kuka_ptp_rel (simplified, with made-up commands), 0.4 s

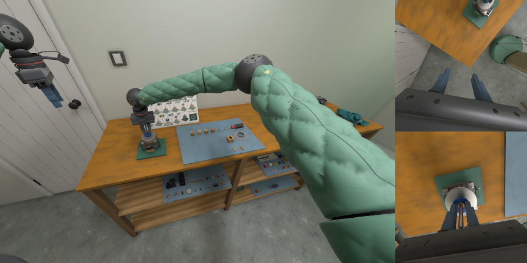R joints 102 -7 -109 79 -74 72 -116, 702 339 988, 0 0 -100, 31 -95 0, 20. L joints 133 86 -111 115 102 -108 -20, 571 580 1233, 0 0 -100, -77 -64 0, 50. Torso joints 691. Camera 146 15 1461, 78 5 -63, 7 -100 1

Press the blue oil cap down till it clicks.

R: PTP_REL {A1 0.52, A2 0.19, A3 0.49, A4 0.21, A5 0.31, A6 0.50, A7 0.01}
L: PTP_REL {A1 0.05, A2 0.02, A3 0.04, A4 0.07, A5 0.03, A6 -0.06, A7 0.06}
